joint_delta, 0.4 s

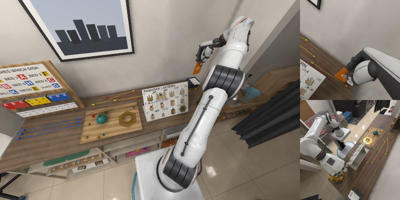R joints 47 37 47 6 86 -80, 639 -441 1208, 3 1 -100, 100 8 3, 0, tips 21 57 176, 33 76 177, 8 75 178, -14 61 79, -31 60 72. Torso joints 531. Base. Head -15 48. Camera 18 134 1597, 65 -17 -74, -26 -97 0

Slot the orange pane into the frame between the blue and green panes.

R575589455535502407500t501522492i498490496m499488494r500500500l501500500 B500500500
